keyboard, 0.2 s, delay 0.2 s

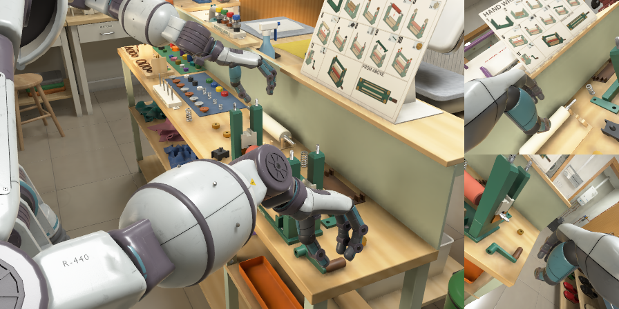R 167 579 688, 22 97 -9, 88 -15 44, 25, tips 21 35 153, 30 80 155, 5 80 154. L 59 506 1354, 33 94 4, -94 34 -4, 51, tips 21 -23 153, 30 -94 154, 6 -94 154. Base. Camera 672, -2 47 88, 100 4 0

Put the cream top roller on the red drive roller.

L> d11 f25 w21 q6 l1
